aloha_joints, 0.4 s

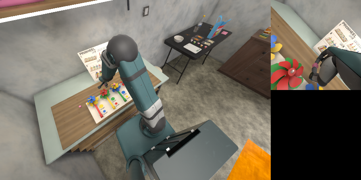R joints -14 28 121 -6 0, 564 137 86, 0 0 -100, 97 24 0, 5, tips 18 32 106, 19 61 108, 7 44 66. Torso joints 613. Base. Camera 1 138 752, 48 -27 -84, -49 -87 0
[-0.238, 0.490, 2.109, -0.106, -0.007, 0.06, 0.018, 0.032, 0.106, 0.019, 0.061, 0.108, 0.007, 0.044, 0.066, 0.613, 0.000, 0.000, 0.000]

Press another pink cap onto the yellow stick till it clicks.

[-0.332, 0.354, 2.261, -0.117, -0.001, 0.02, 0.018, 0.034, 0.105, 0.018, 0.059, 0.107, 0.007, 0.044, 0.067, 0.613, 0.000, 0.000, 0.000]
